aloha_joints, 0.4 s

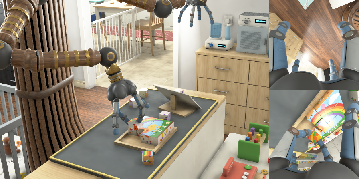R joints 81 69 -110 121 45 -71 54, 607 -389 109, 36 -2 -93, 93 -10 36, 36, tips 0 -27 179, 133 0 169, 0 28 180, -132 0 169. L joints 14 65 60 81 -58 -112 9, 574 755 290, 0 0 -100, 0 -100 0, 195, tips 0 110 179, 110 0 179, 0 -110 179, -110 0 179. Torso joints 467. Base. Camera 1180 -1656 801, -38 85 -37, 92 39 -4
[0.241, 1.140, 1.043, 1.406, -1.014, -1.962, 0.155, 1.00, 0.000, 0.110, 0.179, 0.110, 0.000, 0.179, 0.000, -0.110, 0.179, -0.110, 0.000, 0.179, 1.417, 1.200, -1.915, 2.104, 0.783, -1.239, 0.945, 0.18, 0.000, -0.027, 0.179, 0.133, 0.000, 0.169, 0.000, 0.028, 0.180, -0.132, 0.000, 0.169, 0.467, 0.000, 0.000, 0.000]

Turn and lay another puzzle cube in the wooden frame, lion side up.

[0.241, 1.140, 1.043, 1.407, -1.014, -1.962, 0.154, 1.00, 0.000, 0.110, 0.179, 0.110, 0.000, 0.179, 0.000, -0.110, 0.179, -0.110, 0.000, 0.179, 1.438, 1.188, -1.936, 2.096, 0.770, -1.201, 0.917, 0.11, 0.000, -0.023, 0.178, 0.138, 0.000, 0.164, 0.000, 0.023, 0.177, -0.132, 0.000, 0.169, 0.467, 0.000, 0.000, 0.000]
